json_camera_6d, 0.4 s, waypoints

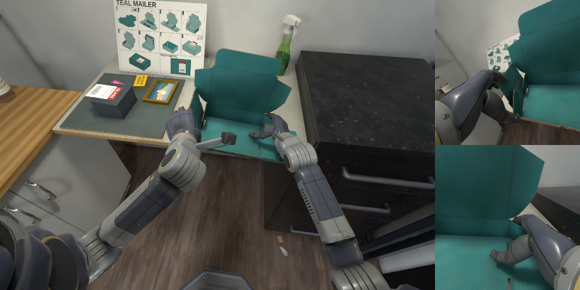R 151 -59 745, -50 5 86, 46 -83 31, 63, tips 33 10 123, 21 89 125, 4 87 125, -12 83 122, -27 87 110. L -66 -44 603, 12 11 99, 35 93 -14, 79, tips 15 1 124, 22 -95 126, 5 -90 125, -13 -95 122, -28 -96 107. Base. Head 8 52. Camera 1475, 0 -62 -79
{"right": {"position": [0.151, -0.059, 0.745], "rotation": [-0.733, -0.552, -0.396, 0.457, -0.832, 0.315], "gripper": 0.063, "thumb": [0.033, 0.010, 0.123], "index": [0.021, 0.089, 0.125], "middle": [0.004, 0.087, 0.125], "ring": [-0.012, 0.083, 0.122], "little": [-0.027, 0.087, 0.110]}, "left": {"position": [-0.066, -0.044, 0.603], "rotation": [0.931, -0.358, -0.070, 0.345, 0.927, -0.144], "gripper": 0.079, "thumb": [0.015, 0.001, 0.124], "index": [0.022, -0.095, 0.126], "middle": [0.005, -0.090, 0.125], "ring": [-0.013, -0.095, 0.122], "little": [-0.028, -0.096, 0.107]}, "base": [0.000, 0.000, 0.000], "head": [0.139, 0.906]}

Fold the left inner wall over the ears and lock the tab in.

{"right": {"position": [0.151, -0.050, 0.758], "rotation": [-0.752, -0.544, -0.372, 0.454, -0.837, 0.305], "gripper": 0.067, "thumb": [0.015, 0.006, 0.125], "index": [0.021, 0.088, 0.125], "middle": [0.004, 0.087, 0.125], "ring": [-0.013, 0.083, 0.122], "little": [-0.028, 0.090, 0.108]}, "left": {"position": [-0.073, -0.039, 0.612], "rotation": [0.917, -0.386, -0.098, 0.369, 0.916, -0.157], "gripper": 0.085, "thumb": [0.015, 0.002, 0.125], "index": [0.016, -0.108, 0.121], "middle": [0.008, -0.091, 0.125], "ring": [-0.013, -0.095, 0.122], "little": [-0.027, -0.096, 0.106]}, "base": [0.000, 0.000, 0.000], "head": [0.137, 0.906]}
